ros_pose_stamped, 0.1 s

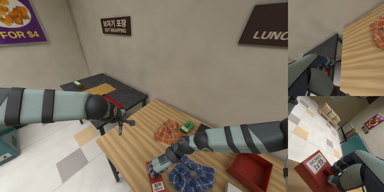R 337 -34 140, -7 16 -98, -34 92 18, 8, tips 12 31 104, 17 51 105, 3 51 105, -11 50 103. L 482 135 292, 0 0 -100, -100 0 0, 81, tips 13 10 103, 18 -89 104, 3 -89 105, -11 -90 102. Base. Camera 143 8 694, 83 5 -56, 7 -100 0
right_pose: {position: {x: 0.3368, y: -0.0344, z: 0.1399}, orientation: {x: 0.174, y: -0.981, z: -0.086, w: 0.018}}
right_gripper: {position: 0.0078}
right_thumb: {thumb_x: 0.0120, thumb_y: 0.0308, thumb_z: 0.1036}
right_index: {index_x: 0.0169, index_y: 0.0514, index_z: 0.1046}
right_middle: {middle_x: 0.0033, middle_y: 0.0510, middle_z: 0.1050}
right_ring: {ring_x: -0.0107, ring_y: 0.0504, ring_z: 0.1027}
left_pose: {position: {x: 0.4816, y: 0.1351, z: 0.2919}, orientation: {x: 0.707, y: -0.707, z: 0.000, w: 0.001}}
left_gripper: {position: 0.0806}
left_thumb: {thumb_x: 0.0126, thumb_y: 0.0103, thumb_z: 0.1033}
left_index: {index_x: 0.0178, index_y: -0.0890, index_z: 0.1043}
left_middle: {middle_x: 0.0034, middle_y: -0.0895, middle_z: 0.1053}
left_ring: {ring_x: -0.0106, ring_y: -0.0901, ring_z: 0.1021}
base: {forward: 0.0000, left: 0.0000, turn_left: 0.000}

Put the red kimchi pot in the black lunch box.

right_pose: {position: {x: 0.3369, y: -0.0353, z: 0.1404}, orientation: {x: 0.174, y: -0.981, z: -0.087, w: 0.018}}
right_gripper: {position: 0.0000}
right_thumb: {thumb_x: 0.0111, thumb_y: 0.0606, thumb_z: 0.0873}
right_index: {index_x: 0.0168, index_y: 0.0326, index_z: 0.0966}
right_middle: {middle_x: 0.0034, middle_y: 0.0415, middle_z: 0.1005}
right_ring: {ring_x: -0.0099, ring_y: 0.0449, ring_z: 0.1008}
left_pose: {position: {x: 0.4815, y: 0.1342, z: 0.2920}, orientation: {x: 0.707, y: -0.707, z: -0.001, w: 0.001}}
base: {forward: 0.0000, left: -0.0016, turn_left: -0.047}
